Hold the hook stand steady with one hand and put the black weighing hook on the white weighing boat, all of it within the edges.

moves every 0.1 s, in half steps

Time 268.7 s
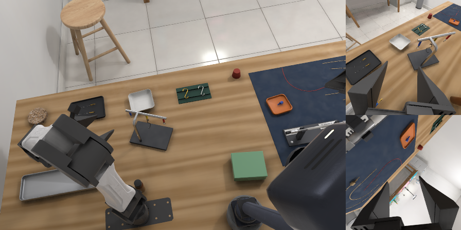C558 R607700389445549568424437484075 L431702367549558565573514433075

R500500500500500500493 L500500500500500500491
R493500499500498497500 L503498497502506507500
R483500498500496494491 L508494494502514518490
R464498495500490492500 L514492488507528536500
R447496490499484489494 L520492481513544557491
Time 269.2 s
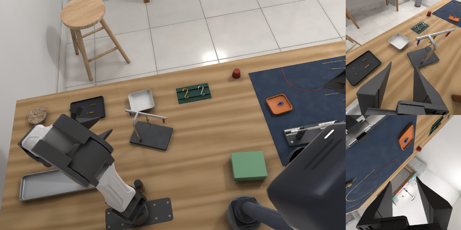C558 R604700389443549566424438480056 L432702366549559564569519430048

R430488491501480487500 L527486470521562578500
R416482494501476484493 L531484460526580596490
R403480493501474484500 L532486450529594608500
R396480492499472486494 L531490445528604612491
R396488495495474487500 L530492440527610613500
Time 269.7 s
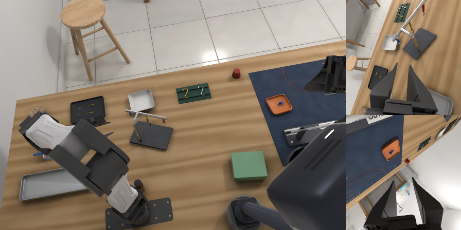C558 R585696386433552552427444462043 L437700361540573556513555418029

R400496501491476489493 L525494439526614615491
R400496506492478488500 L527498438523616612500
R400490509495480487500 L528504436519620607500
R397480512502480489500 L526506445517622607500
R396472511505482491500 L522506455517622607500
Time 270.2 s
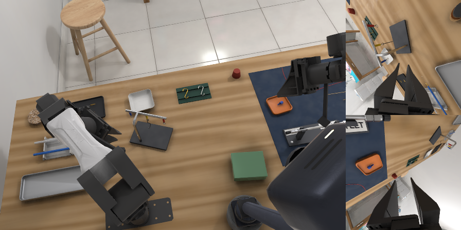C558 R564697382426559532434444450036 L444698354525584548430550449020

R393468511508482491500 L522508463515622605500
R390470508507482493500 L527510468515620603500
R387472506508482494500 L526512475515618600500
R383476502508482494500 L526514483518614597500
R380478499508482494500 L522514490520610594500
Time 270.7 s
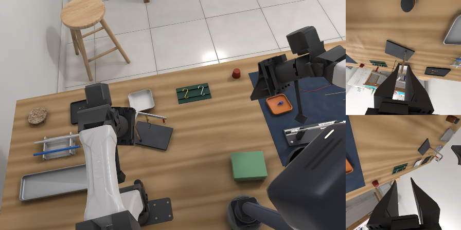C558 R543694378424562518443448437036 L456698348514588546403503522020

R377478496510482495500 L521516495522608592500
R377476496510482498500 L518518501524606592500
R377476496510482498500 L517520508527604592500
R379480490508482497500 L514524518527602595500
R383486483505482494500 L511528532529602599500
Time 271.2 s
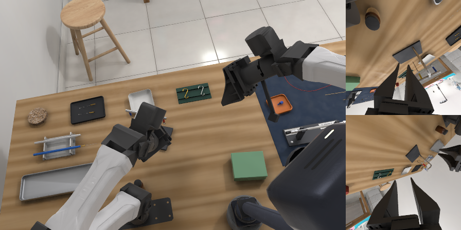C558 R521691374423564506453451427036 L465703345507586550450459577020

R387492479505480494500 L509522546532600605500
R389498480508478494500 L511512559538600607500
R387504482510478495500 L512502567539596611500
R387508482510478495500 L511496575541592613500
R391512480508478494500 L508492572539584611500
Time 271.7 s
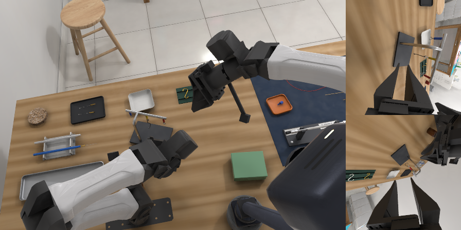C558 R500690369423564497465454418036 L468709351491576564531441575020

R401516481507478495500 L505488566535576604500
R421520480504480496500 L504482555531562588500
R445520480501482496500 L506476544529548567500
R468520482 L509476532525534544500
R482514487500490497500
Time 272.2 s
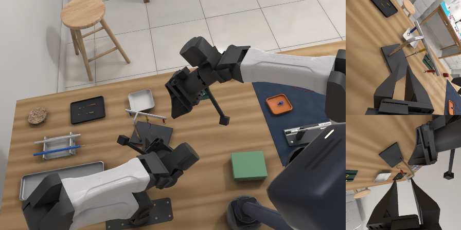C558 R487692366424564490473456415036 L467709358483561578574456551020

R491508489 L509480517
hold
hold
hold
hold
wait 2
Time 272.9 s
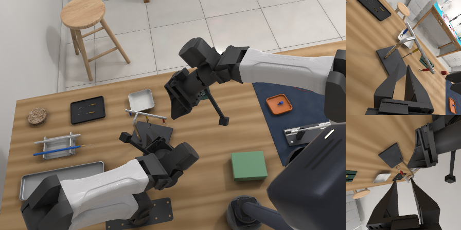C558 R487692366424565490474456414036 L468707359484557580578457546020

R483504495500492503494 L496508504499500501500
R470506497502490507490 L495516509496500502500
R457514496502486510500 L495520517493498502500
R447522496502484510500 L498526526493500502497
R443524494499484510500 L505528534493502502500
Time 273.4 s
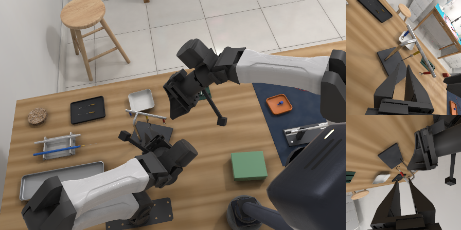C558 R485694366424564488476456414026 L466707361481558579577459549018

R443520494 L509526538496504502500
R450516501500494508500 L513522536
R459510506503500506500 L517514532499506499500
R466504507 L517508523
L513506515
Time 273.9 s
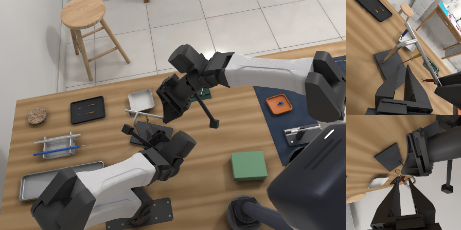C558 R480699366424564486478455414026 L467710366479559578578462550017

hold
hold
hold
hold
hold
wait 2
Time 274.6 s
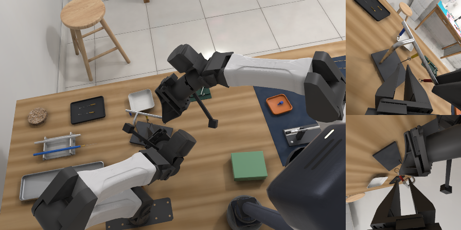C558 R479698366424563486479455413026 L468710367480559579578461549017

R489498501503500503494 L502510504497502500493
R494494495501498501491 L500514508
R495494493 L499518513
R495494493501498501496 L499520518500504500500
L501522523501504499500
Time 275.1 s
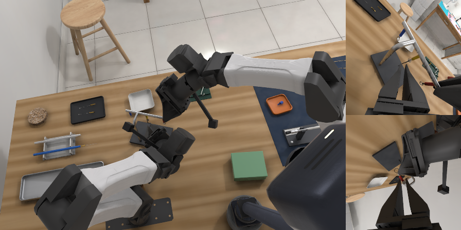C558 R479698366424563486479455413013 L467711369479559578578461550010

R497494494501498501494 L500524524504506498500
L504520522
R497494497501500501497 L507514519
hold
R497494497501500501497 L509506511
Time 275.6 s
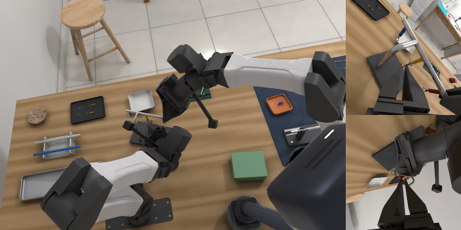C558 R479698366424563485479455413008 L466713372480557579578460548010

R497496497501500501497
R497496497501500501497
R497496497501500501497
L500512500497502500490
L499512499
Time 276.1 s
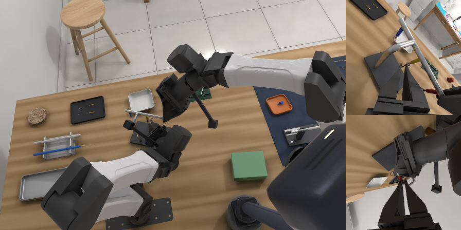C558 R479698366424563485479455413008 L467713373481557580578459547010

hold
hold
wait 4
L499512499497502500510
hold
hold
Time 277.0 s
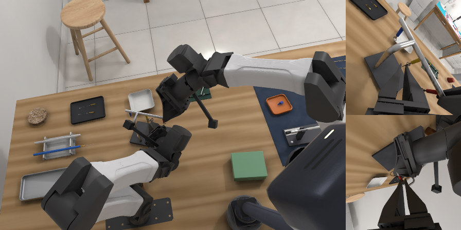C558 R479698366424563485479455413008 L467713373481557580578459547010

hold
L501504496500502500500
L504492496503500500500
L505482491
L505476486504498501500
L500472479504496501500
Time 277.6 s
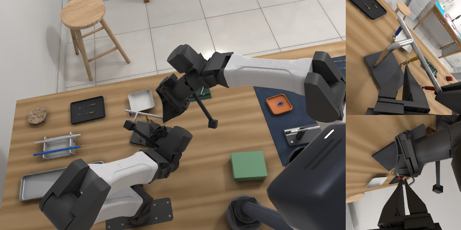C558 R479698366424563486479455413008 L468712372483557580579459546010

L497472476
L495472479
L495474485
L494478489
hold
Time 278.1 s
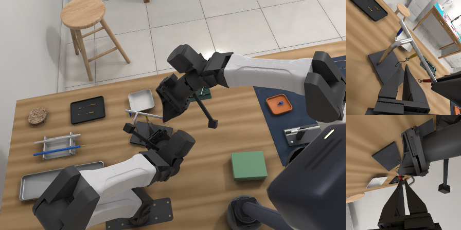C558 R479698366424563486479455413008 L468710368482556581579459546010

hold
hold
hold
hold
L503480503
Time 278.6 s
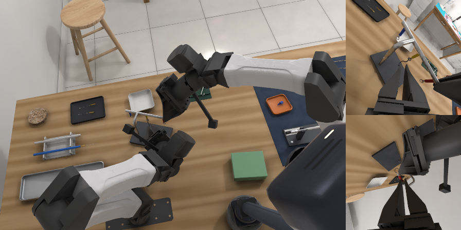C558 R479698366424563486479455413008 L467710368480557580579460547010

hold
hold
hold
hold
hold
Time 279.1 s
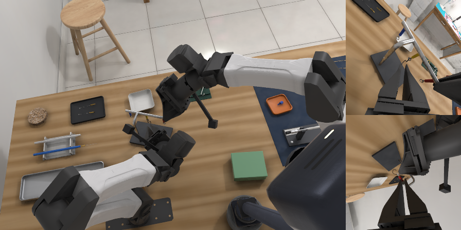C558 R479698366424563486479455413008 L467710368480557580579460547010

hold
hold
hold
hold
hold
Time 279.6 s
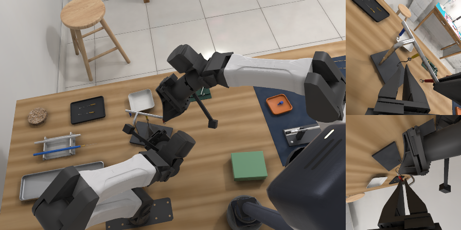C558 R479698366424563486479455413008 L467710368480557580579460547010

hold
hold
hold
L505486510504498496500
L506490517503500494500
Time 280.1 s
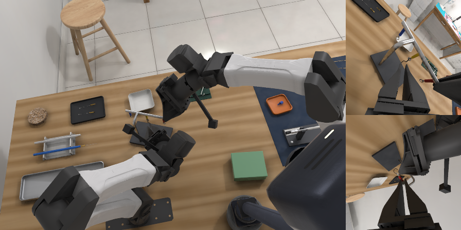C558 R479698366424563486479455413008 L467710368480557580579460548010

L501502517498500496500
L498512517497500497500
L499514518
L501512520
L505512518
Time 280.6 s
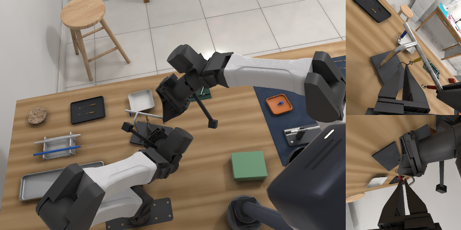C558 R479698366424563486479455413008 L465711370478558579577461550010

L505512515
hold
hold
hold
hold
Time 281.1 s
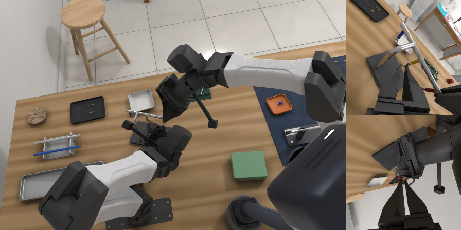C558 R479698366424563486479455413008 L466711371480557580577460549010

hold
hold
hold
L500512500497502500490
hold
